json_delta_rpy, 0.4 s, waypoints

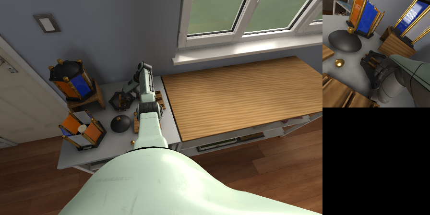R 734 85 760, 0 -3 -100, 0 100 -3, 44, tips 19 25 149, 31 88 150, 8 88 150, -13 48 80. Base. Camera 101 -13 1509, 56 -10 -82, -18 -98 0

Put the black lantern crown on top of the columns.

{"arm": {"position": {"x": -0.1, "y": -0.9, "z": 1.7}, "rotation": {"roll": -0.1, "pitch": -0.2, "yaw": 0.2}, "grip": 0.32, "thumb": {"thumb_x": 1.0, "thumb_y": 7.0, "thumb_z": -1.0}, "index": {"index_x": 0.0, "index_y": -3.2, "index_z": -1.1}, "middle": {"middle_x": 0.0, "middle_y": -2.0, "middle_z": -1.0}, "ring": {"ring_x": 0.0, "ring_y": 0.0, "ring_z": -1.0}}}
